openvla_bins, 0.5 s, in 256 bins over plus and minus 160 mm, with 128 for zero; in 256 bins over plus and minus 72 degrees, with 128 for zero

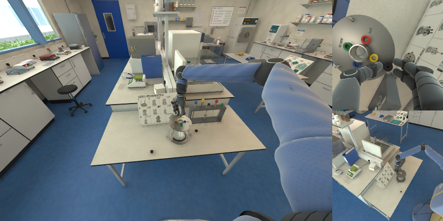R 109 26 948, 0 76 65, -47 -57 67, 26, tips 0 -25 176, 15 23 177, -15 25 177. Base. Camera 1637, 0 -76 -65

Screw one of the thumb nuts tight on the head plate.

129 127 129 128 58 68 47 128 129 128 128 128 129 128 127 128 128 128 128
